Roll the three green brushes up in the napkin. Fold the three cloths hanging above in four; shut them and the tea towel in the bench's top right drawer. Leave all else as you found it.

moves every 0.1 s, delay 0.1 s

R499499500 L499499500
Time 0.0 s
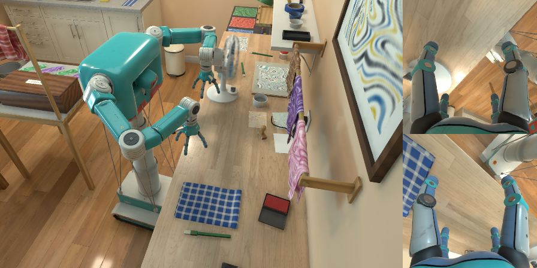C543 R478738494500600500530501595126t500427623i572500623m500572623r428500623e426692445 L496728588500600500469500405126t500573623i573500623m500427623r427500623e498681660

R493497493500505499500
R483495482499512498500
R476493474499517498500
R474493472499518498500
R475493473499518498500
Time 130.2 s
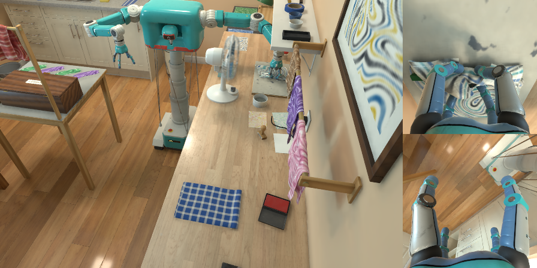C543 R356745697500600500598500480126t500427623i572500623m500572623r428500623e300705740 L614766684500600500417500445031t500520623i523500623m500476623r475500623e584698748

hold
hold
hold
hold
hold
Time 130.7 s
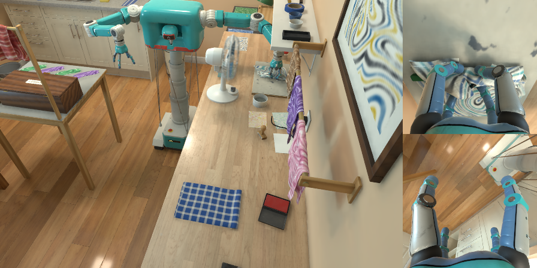C543 R356745697500600500598500480126t500427623i572500623m500572623r428500623e300705740 L614766684500600500417500445031t500520623i523500623m500476623r475500623e584697748

hold
hold
hold
hold
hold
hold
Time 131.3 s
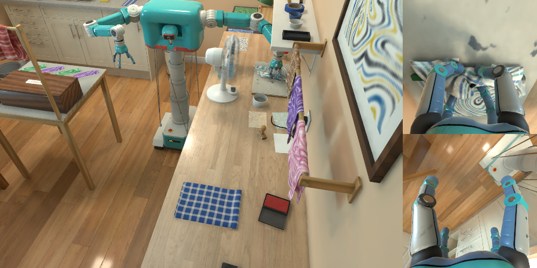C543 R356745697500600500598500480126t500427623i572500623m500572623r428500623e300705740 L614766684500600500417500445031t500520623i523500623m500476623r475500623e584697748

hold
hold
hold
hold
hold
hold
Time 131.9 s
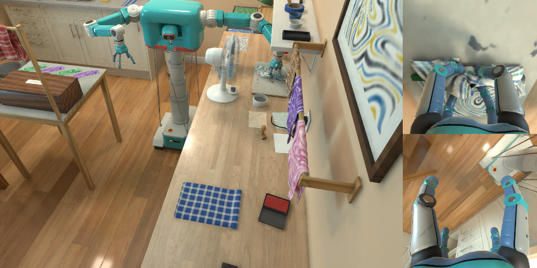C543 R356745697500600500598500480126t500427623i572500623m500572623r428500623e300705740 L614766684500600500417500445031t500520623i523500623m500476623r475500622e584697748

hold
hold
hold
hold
hold
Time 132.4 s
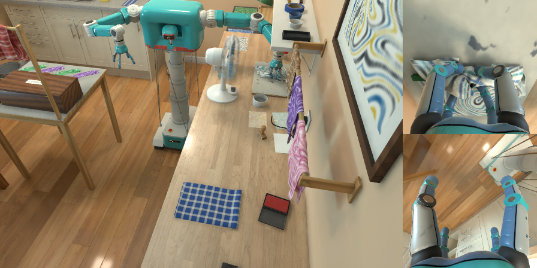C543 R356745697500600500598500480126t500427623i572500623m500572623r428500623e300705740 L614766684500600500417500445030t500520623i523500623m500476623r475500622e584697748

hold
hold
hold
hold
hold
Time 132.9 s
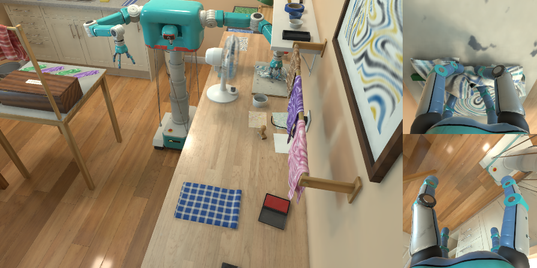C543 R356745697500600500598500480126t500427623i572500623m500572623r428500623e300705740 L614766684500600500417500445030t500520622i523500623m500476623r475500622e584697748

hold
hold
hold
hold
hold
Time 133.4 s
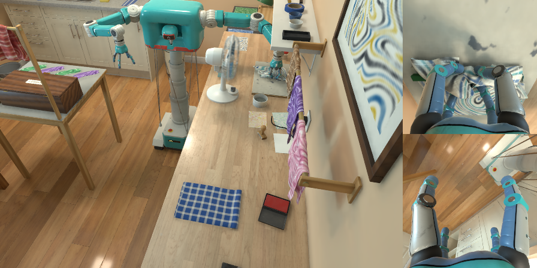C543 R356745697500600500598500480126t500427623i572500623m500572623r428500623e300705740 L614766684500600500417500445030t500520622i523500623m500476623r476500622e584697748

hold
hold
hold
hold
hold
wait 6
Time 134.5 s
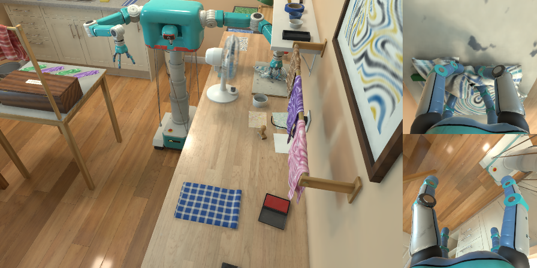C543 R356745697500600500598500480126t500427623i572500623m500572623r428500623e300705740 L614766684500600500417500445031t500520623i523500623m500476623r475500623e584697748

hold
hold
hold
hold
hold
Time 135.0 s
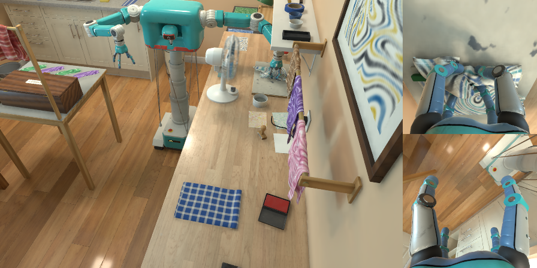C543 R356745697500600500598500480126t500427623i572500623m500572623r428500623e300705740 L614766684500600500417500445031t500520623i523500623m500476623r475500623e584697748

hold
hold
hold
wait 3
L500501502493500501500
L500499503487500503500
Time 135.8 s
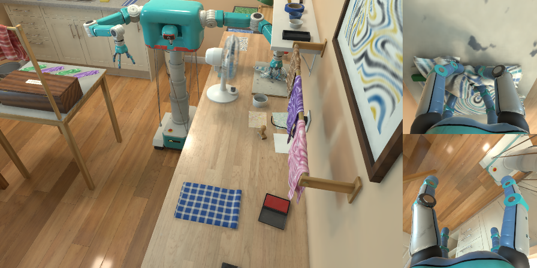C543 R356745697500600500598500480126t500427623i572500623m500572623r428500623e300705740 L614766684500600499417500445031t500520623i523500623m500476623r475500623e584697748

L501498504484500504500
L501498503483500503500
L501497503483500503500
L501497503483500503500
L501498503484500503500
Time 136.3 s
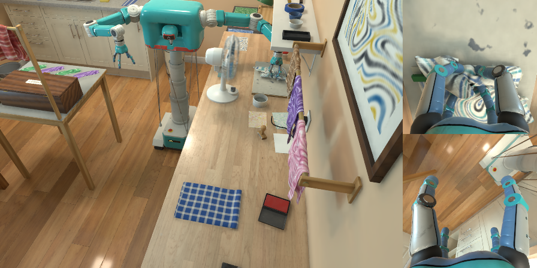C543 R356745697500600500598500480126t500427623i572500623m500572623r428500623e300705740 L614764685494595470417479448031t500520623i523500623m500476623r475500623e584703763

L501498503484500503500
L501497502484500504500
L501497503484500504500
L501497503483500503500
L500498503484500503500
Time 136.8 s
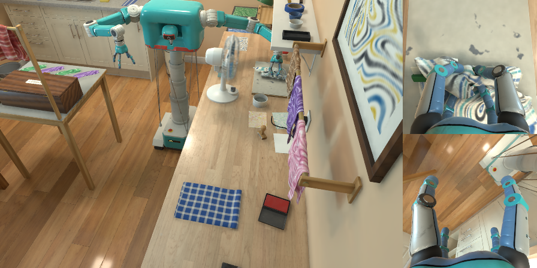C543 R356744696500600500598500480126t500427623i572500623m500572623r428500623e300705740 L614763686489582444419459457031t500520623i523500623m500476623r475500623e581714775

L500498503484500503500
L501498502484500503500
L501498502484499504500
L501499503484500504500
L501499503483500503500
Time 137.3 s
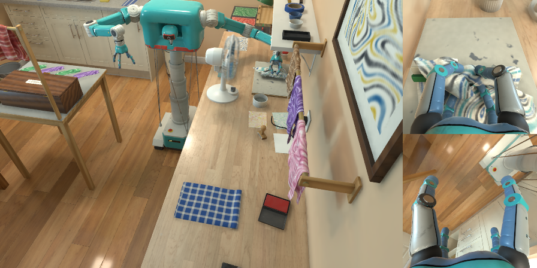C543 R356745697500600500598500480126t500427623i572500623m500572623r428500623e300705740 L614762686485561422422444471031t500520623i523500623m500476623r475500623e575727781

L500499502483500503500
L500499502484500504500
L501499502485500503500
L500499501491500502500
hold
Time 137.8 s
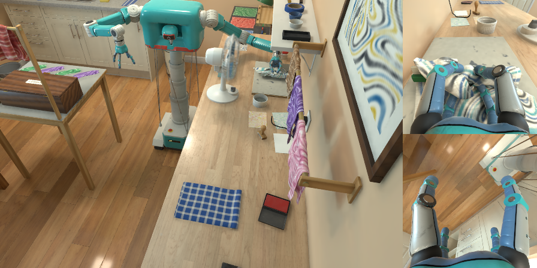C543 R356745697500600500598500480126t500427623i572500623m500572623r428500623e300705740 L615762687482535408426434490031t500520623i523500623m500476623r475500623e567740780

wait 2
L500500501t500488494i483500492m500518492r517500492
L500500502t500496497i492500496m500509496r509500496
Lt500506500i502500500m500498500r499500500
L501499502t500509500i506500500m500495500r495500500
L501499502t500510501i507500500m500494500r494500501
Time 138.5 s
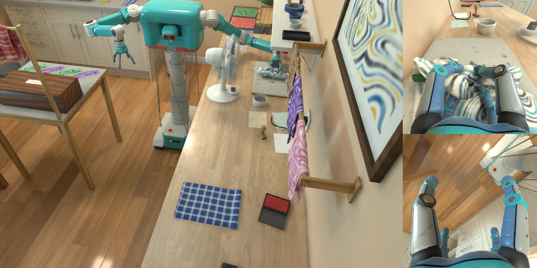C543 R356745697500600500598500480126t500427623i572500623m500572623r428500623e300705740 L614762687482535408426434490032t500521622i524500623m500476623r475500622e567741779

L500499502t500505501
Li502500500r498500500
L500499501
hold
hold
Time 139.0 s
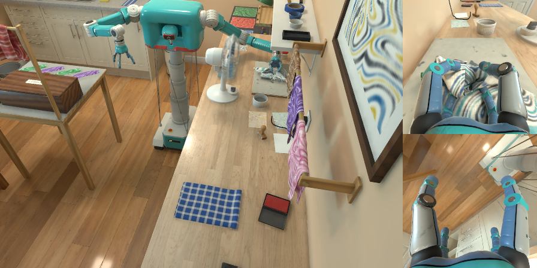C543 R356745697500600500598500480126t500427623i572500623m500572623r428500623e300705740 L614762688482535408426434490047t500530623i530500623m500470623r470500623e567741780

hold
L501497505t500503499i503500500m500497500r497500500
L502496510t500503499
L503495512t500502500
L502494511
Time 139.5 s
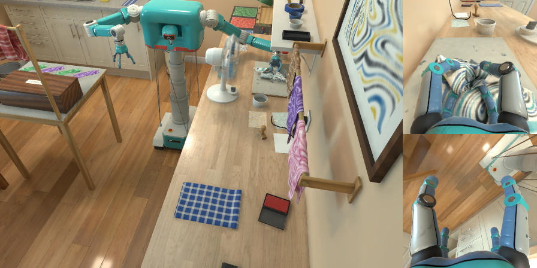C543 R356745697500600500598500480126t500427623i572500623m500572623r428500623e300705740 L615762690482535408426434490051t500532623i532500623m500468623r468500623e566740781

L502494510
L502493509t500505500i505500500m500495500r495500500
L501492508505500499500t500506500i506500500m500494500r494500500
L501491506511500497500
L501489504514500497500
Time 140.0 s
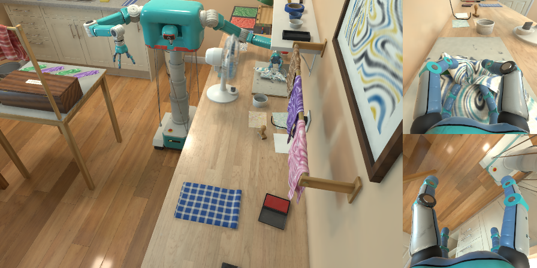C543 R356745697500600500598500480126t500427623i572500623m500572623r428500623e300705740 L616759695482537409426434488059t500536623i536500623m500464623r464500623e567738785

L501488503515500497500
L500489503515500497500
L500489503514500497500
L500490501514500497500
L499490500515500497500t500504500i504500500m500496500r496500500
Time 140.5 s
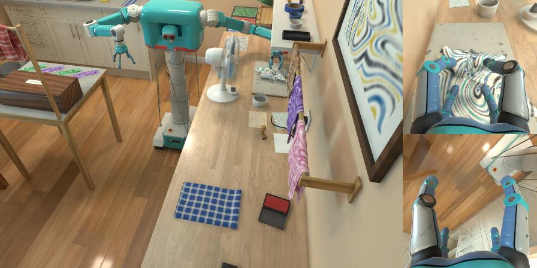C543 R356745697500600500598500480126t500427623i572500623m500572623r428500623e300705740 L617754697485561422422444471064t500538623i538500623m500461623r462500623e573723789

L499492498516500497500t500510500i510500500m500490500r490500500
L499492496516500497500e511478487
L499493494517500497500e509485483
L499494493517500496500i503500500m500497500r497500500e509489479
L499495493517500496500e509487477
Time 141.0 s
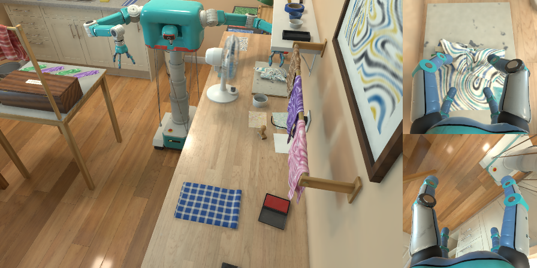C543 R356745697500600500598500480126t500427623i572500623m500572623r428500623e300705740 L616750696489582443419459457082t500548623i547500623m500453623r453500623e579710784

L499495493517500497500e509482475
L498495492517500497500e508483473
L498496492517500496500e507486471
L498496492517500496500e505485471
L498496492517500496500
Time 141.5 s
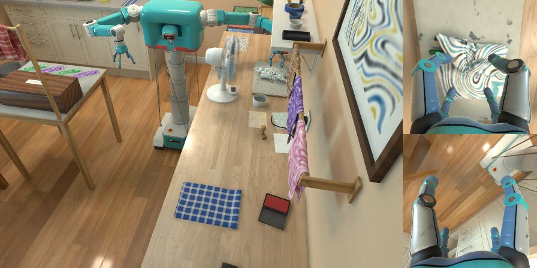C543 R356745697500600500598500480126t500427623i572500623m500572623r428500623e300705740 L616749693495596472417480447083t500548623i548500623m500452623r452500623e583702770

L498496493517500497500
L498496493516500497500
L499496496510500498500
hold
hold
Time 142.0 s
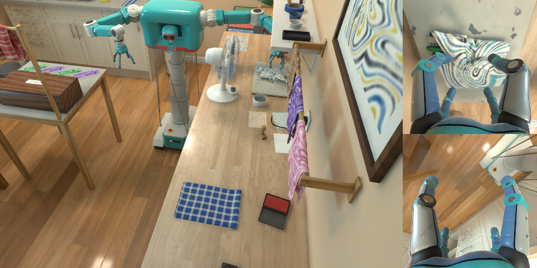C543 R356745696500600500598500480126t500427623i572500623m500572623r428500623e300705740 L615747689500600500417500445083t500548623i548500623m500452623r452500623e584692755

hold
L500507495t500504500i504500500m500496500r496500500
L500515491t500508500i508500500m500492500r492500500
L500518489i508500500
L499518490m500495500r495500500
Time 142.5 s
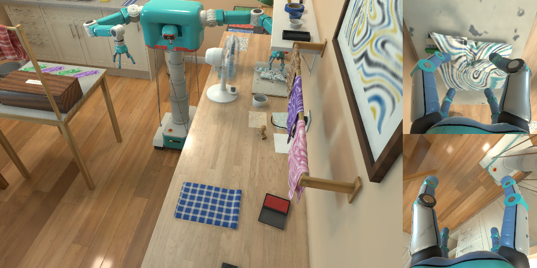C543 R356745697500600500598500480126t500427623i572500623m500572623r428500623e300705740 L615751688500600500417500445090t500552623i552500623m500448623r448500623e584692753

L499518490t500502500
L500517491
L500514494
L500511498
L500510501
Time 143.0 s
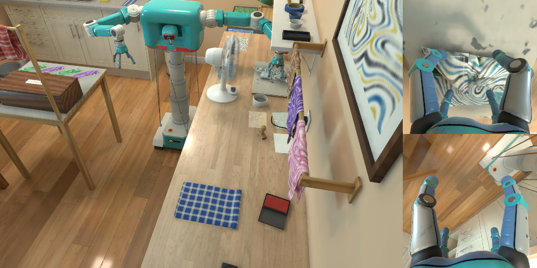C543 R356745696500600500598500480126t500427623i572500623m500572623r428500623e300705740 L615760683500600500417500445100t500557623i557500623m500444623r444500623e584695747

L500509501
L500509501
L500508500
L500505501
hold
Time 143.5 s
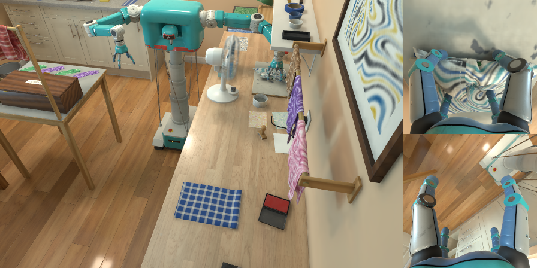C543 R356745696500600500598500480126t500427623i572500623m500572623r428500623e300705740 L614766683500600500417500445100t500557623i557500623m500444623r444500623e584698747

hold
L500499500
hold
hold
hold
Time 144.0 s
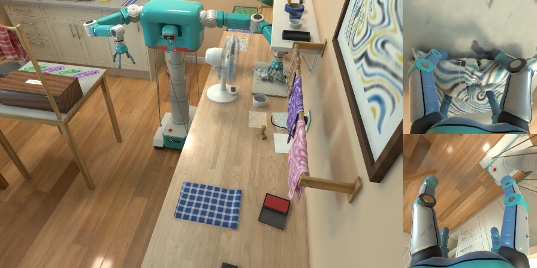C543 R356745696500600500598500480126t500427623i572500623m500572623r428500623e300705740 L614767683500600500417500445100t500557623i557500623m500444623r444500623e584698747

hold
hold
Lt500498500i499500500m500501500r501500500
Lt500489500i490500500m500509500r509500500
Lt500487500i488500500m500512500r512500500
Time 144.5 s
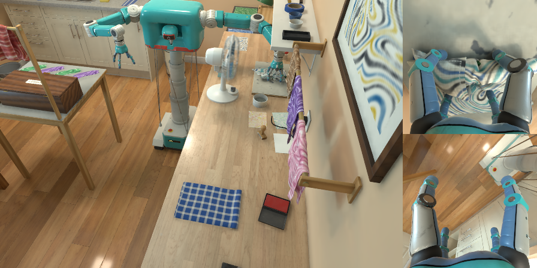C543 R356745697500600500598500480126t500427623i572500623m500572623r428500623e300705740 L614767683500600500417500445099t500556623i557500623m500444623r444500623e584698747

Li488500500m500512500r512500500
Li488500500m500512500r512500500
Lt500497500i488500500m500512500r512500500
Lt500496500i488500500m500511500r511500500
Lt500490500i495500500m500505500r505500500
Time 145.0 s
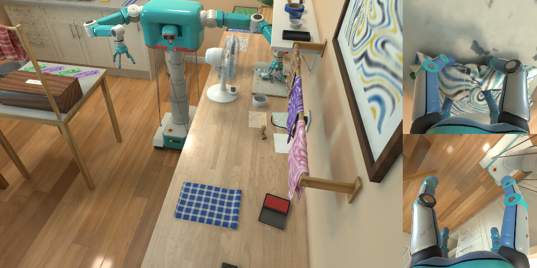C543 R356745697500600500598500480126t500427623i572500623m500572623r428500623e300705740 L614767683500600500417500445069t500543623i540500623m500460623r461500623e584698747

Lt500490500i495500500m500505500r504500500
Lt500494499i490500498m500510498r511500498
Lt500497500i497500500m500502500r502500500
Lt500494498i494500498m500506498r507500498
Lt500491498i491500497m500509497r509500497
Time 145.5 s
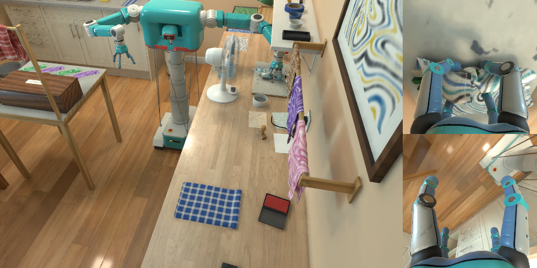C543 R356745697500600500598500480126t500427623i572500623m500572623r428500623e300705740 L614767683500600500417500445049t500533623i530500623m500471622r471500623e584698747

Lt500487496i484500494m500516494r516500494
Lt500485495i480500492m500520492r520500492
Lt500486495i481500492m500519492r520500492
Li481500492
Lt500487495i480500492m500519492
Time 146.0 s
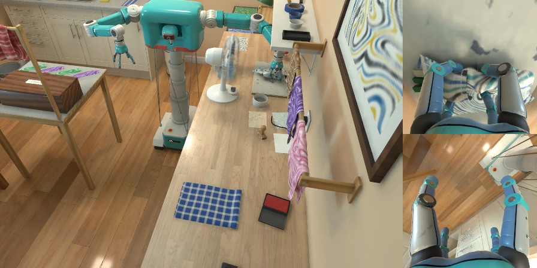C543 R356745697500600500598500480126t500427623i572500623m500572623r428500623e300705740 L614767683500600500417500445036t500526621i525500621m500476621r477500621e584698747

Lr518500492
Lt500487495
hold
Lt500493498i489500496m500512496r510500497
Lt500500502i498500501m500502502r501500502
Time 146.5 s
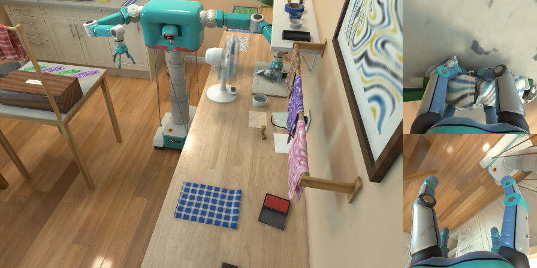C543 R356745697500600500598500480126t500427623i572500623m500572623r428500623e300705740 L615767683500600500417500445013t500515618i512500616m500488616r490500616e584698747

Lt500503503i502500503m500498503r496500503
L500497501t500502502i501500502m500500502r498500502
L501494501t500500501i499500501m500502500r500500501
L501491501
L500490501t500498500i497500500r503500500
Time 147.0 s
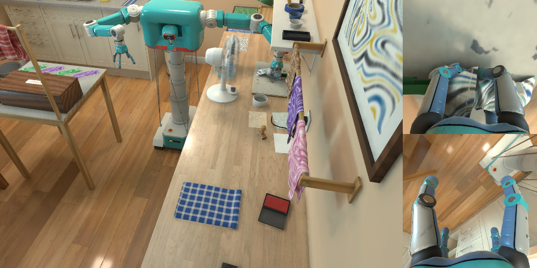C543 R356745697500600500598500480126t500427623i572500623m500572623r428500623e300705740 L615766683500600500417500445015t500516620i513500619m500487620r488500619e584698747

L499490502i497500499m500503499
L498489503t500497500i497500499r503500499
L498488504t500496499i496500498m500504499r504500498
L497487505i497500499
L496486506r503500499
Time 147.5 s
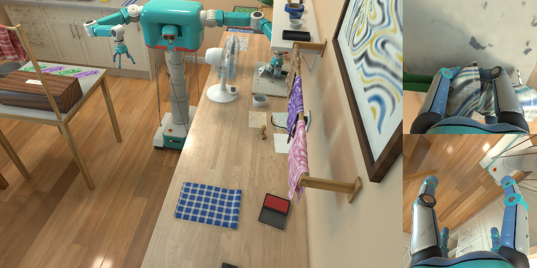C543 R356745697500600500598500480126t500427623i572500623m500572623r428500623e300705740 L614761684500600500417500445010t500513621i510500619m500490619r489500620e584695749

L494485507
L494485508i497500499m500503499r503500499
L493485508
L492484508t500498500
L491484508
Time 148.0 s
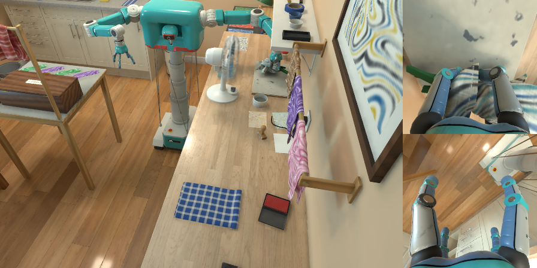C543 R356745697500600500598500480126t500427623i572500623m500572623r428500623e300705740 L611753687500600500417500445008t500512620i510500619m500490619r491500619e584692754

L490483508m500504499r503500499
L488482508501500500500i496500499r504500499
L487482508t500497499i495500498m500505498r505500498e500507511
L486481508m500505498r504500498e500512511
L485481508r505500498e500507509
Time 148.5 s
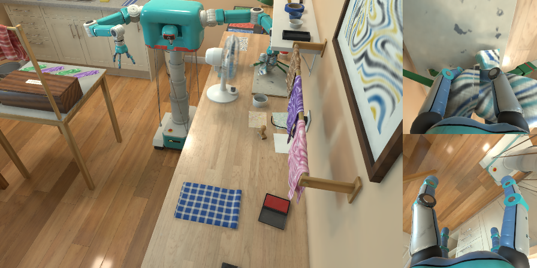C543 R356745697500600500598500480126t500427623i572500623m500572623r428500623e300705740 L605745691501600500417501445007t500511621i509500620m500491620r491500620e584693760

L484480509t500497499i494500498m500506498r506500498
L484480509i495500498m500505498r505500498
L484481509m500506498
L487484507r506500497
L493490504t500496498
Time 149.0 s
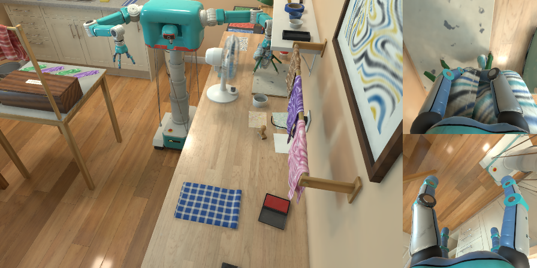C543 R356745697500600500598500480126t500427623i572500623m500572623r428500623e300705740 L597735695501600500417501444007t500511621i509500621m500491621r491500621e584694765

Li494500497
hold
hold
hold
hold
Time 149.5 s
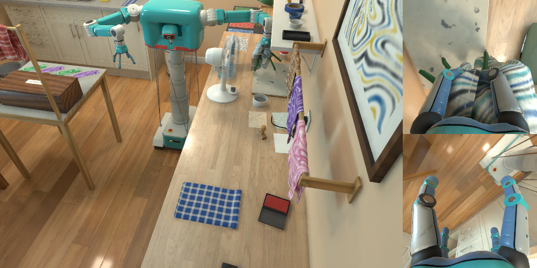C543 R356745697500600500598500480126t500427623i572500623m500572623r428500623e300705740 L595732696500600500417501444007t500511621i509500621m500491621r491500621e584694766

hold
hold
hold
hold
hold
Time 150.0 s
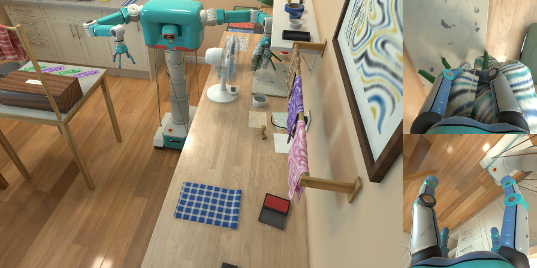C543 R356745697500600500598500480126t500427623i572500623m500572623r428500623e300705740 L595732696500600500417501444007t500511621i509500621m500491621r491500621e584694766

hold
hold
hold
L503503499
L506508498
